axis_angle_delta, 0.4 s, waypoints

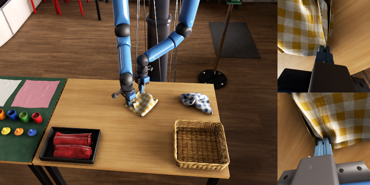R 469 -110 19, -9 -1 -100, 64 76 -7, 3. L 352 -51 22, 18 -2 -98, -63 -77 -10, 3. Base. Camera 1449 165 1156, -68 -15 -72, -18 98 -3

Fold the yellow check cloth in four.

right position: -0.9 -1.2 0.1; rotation: -0.93 0.37 0.00 1.2; gripper: 4.2
left position: -0.1 0.1 0.1; rotation: 0.10 0.91 -0.40 0.2; gripper: 0.0
base: 0.0 0.0 0.0
